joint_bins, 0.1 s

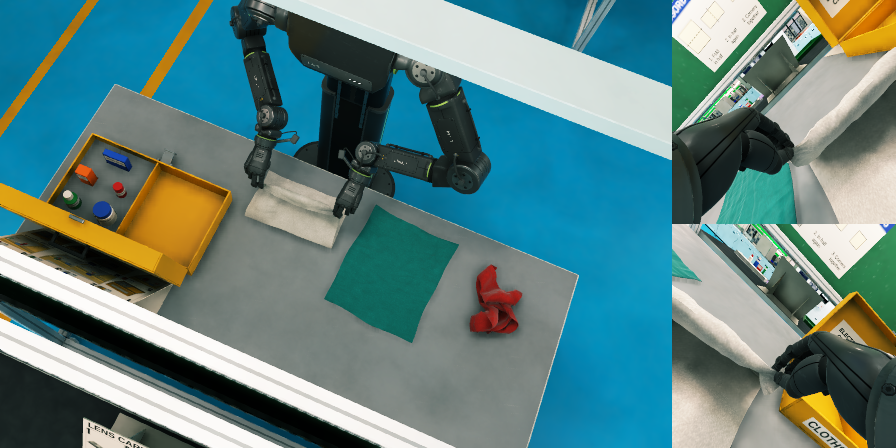R joints -26 27 -32 118 -39 -42 59, 333 -132 102, 31 2 -95, 95 7 31, 0, tips 14 39 102, 22 47 105, 4 44 103, -9 36 47, -18 35 42. L joints 29 45 -104 118 -36 -79 106, 320 120 103, 30 -2 -95, -95 6 -31, 0, tips 15 -40 101, 18 -49 105, 6 -44 103, -8 -36 47, -18 -35 42. Torso joints 916. Base. Camera 1054 310 1894, -36 -10 -93, -40 92 6

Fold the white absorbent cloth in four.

124 125 130 123 119 134 135 0 128 128 128 128 128 128 128 128 128 128 128 128 128 128 128 119 126 132 122 121 131 129 0 128 128 128 128 128 128 128 128 128 128 128 128 128 128 128 128 128 128 128
